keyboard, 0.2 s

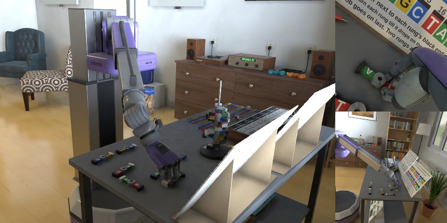R 20 509 854, 7 99 8, 78 0 -62, 9, tips 16 35 121, 23 60 122, 6 57 123, -8 29 71, -16 30 61. Base. Camera 525, 1 31 95, 100 -3 0

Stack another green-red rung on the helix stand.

> r7 x9 thumb 0 -2 1 index 0 1 0 middle 0 1 1 ring 0 -1 -2
